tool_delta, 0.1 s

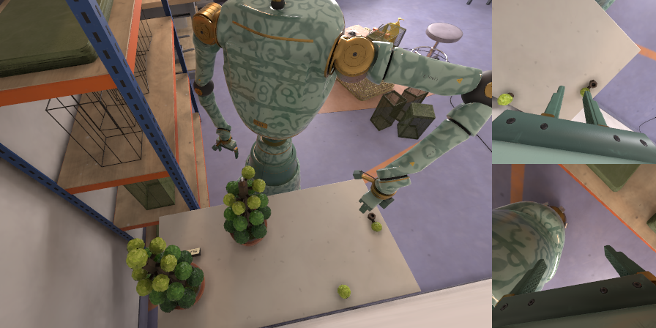R -169 1216 897, 1 100 0, -87 1 50, 110. L 395 844 366, 0 100 0, 82 0 57, 35. Base. Camera 1715, -4 83 55, 100 5 0

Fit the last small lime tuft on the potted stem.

R500500500 L487540535500500496500 B500500500
